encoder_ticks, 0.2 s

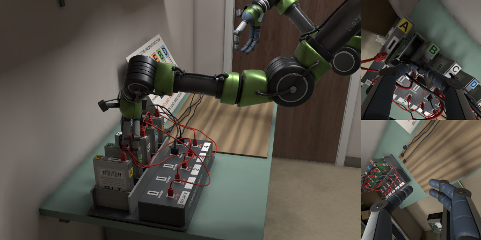R joints 21 -1 132 59 -97 130, 470 -221 322, 27 27 -92, -52 -77 -38, 32, tips 0 -25 145, 12 24 146, -12 24 147. L joints 11 32 66 38 -74 106, 719 281 174, 17 3 -98, 55 -83 7, 16, tips 0 8 143, 12 -7 141, -12 -42 147. Torso joints 785. Base. Camera 315 1165 690, 24 -87 -43, -96 -26 -2
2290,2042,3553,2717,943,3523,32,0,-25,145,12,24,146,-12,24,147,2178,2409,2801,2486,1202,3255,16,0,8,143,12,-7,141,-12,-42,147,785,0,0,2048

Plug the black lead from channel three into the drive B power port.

2288,2045,3552,2716,943,3525,32,0,-25,145,12,24,146,-12,24,146,2178,2410,2790,2482,1199,3255,1,0,-7,137,12,19,126,-12,-42,147,784,0,0,2048
